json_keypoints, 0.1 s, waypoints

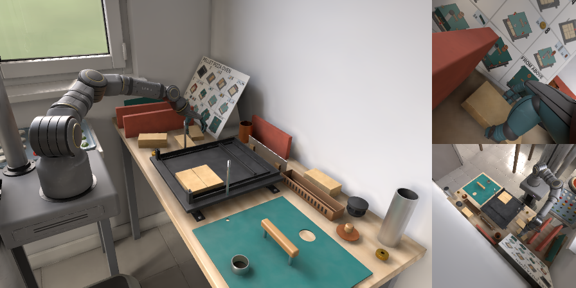R 593 271 18, 1 0 -100, 98 -22 1, 51, tips 13 7 104, 18 70 105, 3 71 105. Base. Camera 70 -790 601, 45 75 -48, 87 -50 4
{"arm": {"points": [592.3, 270.4, 138.3, 558.4, 278.2, 18.1, 627.7, 262.8, 18.6], "thumb": [12.8, 6.7, 104.5], "index": [17.7, 70.1, 105.4], "middle": [3.4, 70.6, 105.2]}, "base": [0.0, 0.0, 0.000]}

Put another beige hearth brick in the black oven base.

{"arm": {"points": [594.0, 269.8, 154.7, 565.3, 275.9, 34.9, 620.5, 263.9, 34.4], "thumb": [13.8, 29.7, 101.6], "index": [17.4, 54.5, 103.3], "middle": [3.5, 62.0, 103.4]}, "base": [-0.1, -0.1, 0.000]}
